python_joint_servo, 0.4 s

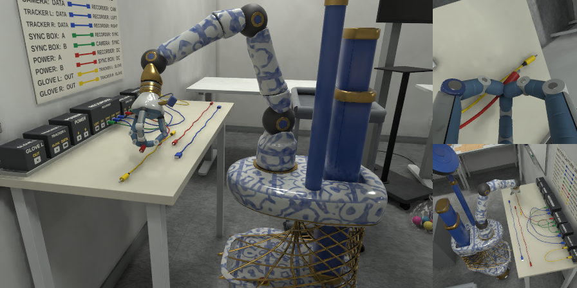R joints -17 13 11 105 36 54 -27, 417 326 856, -5 56 -83, 83 49 28, 1, tips 0 -10 133, 6 3 130, -8 6 133. Torso joints 301. Base. Camera 74 1070 1156, 18 -92 -35, -98 -19 1
arm.servo_j([-0.294, 0.227, 0.198, 1.829, 0.636, 0.947, -0.474])
arm.gripper.move(0.001)
arm.move_thumb(0.000, -0.010, 0.133)
arm.move_index(0.006, 0.003, 0.130)
arm.move_middle(-0.008, 0.006, 0.133)
torso.move(0.301)
base.move(0.000, 0.000, 0.000)

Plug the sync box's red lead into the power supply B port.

arm.servo_j([-0.295, 0.145, 0.150, 1.876, 0.634, 0.825, -0.231])
arm.gripper.move(0.000)
arm.move_thumb(0.000, -0.004, 0.129)
arm.move_index(0.003, 0.001, 0.128)
arm.move_middle(0.000, 0.000, 0.127)
